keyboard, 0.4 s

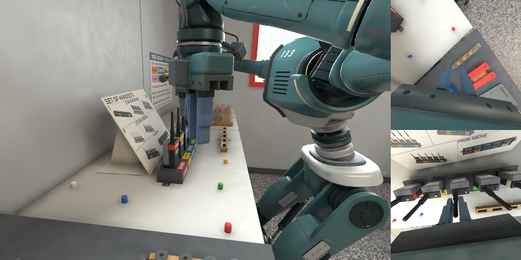R -47 154 841, 0 100 0, 4 0 100, 14. L 7 95 334, 0 100 0, 44 0 -90, 22. Base. Camera 346, 0 26 97, 100 -2 0

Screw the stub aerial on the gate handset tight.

R> q51
